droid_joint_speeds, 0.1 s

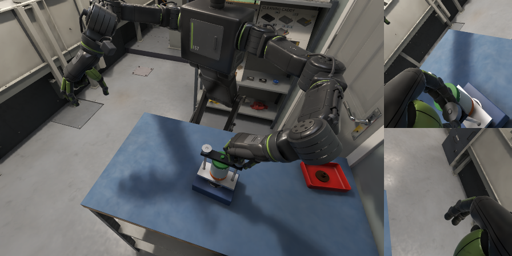R joints 105 19 -90 74 67 -91 76, 619 -103 270, -1 0 -100, 92 -40 -1, 75, tips 15 2 125, 24 92 126, 6 91 126, -10 40 66, -22 39 59. L joints 99 53 -96 53 131 -98 -93, 514 380 197, 0 -1 -100, 12 99 -1, 22, tips 15 -29 124, 23 -66 125, 6 -65 125, -10 -43 56, -22 -42 51. Torso joints 458. Base. Camera 828 417 639, -57 -37 -74, -56 83 2

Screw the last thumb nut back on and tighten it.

[0.00, 0.00, 0.00, 0.00, 0.00, 0.00, 0.00, 0.22, 0.000, 0.000, 0.000, 0.000, 0.000, 0.000, 0.000, 0.000, 0.000, 0.000, 0.000, 0.000, 0.000, 0.000, 0.000, 0.00, 0.00, 0.00, 0.00, 0.00, 0.00, 0.00, 0.72, 0.002, 0.022, 0.002, 0.000, -0.024, 0.002, 0.000, -0.022, 0.002, 0.000, 0.000, 0.000, 0.000, 0.000, 0.000, 0.000, 0.000, 0.000, 0.00]
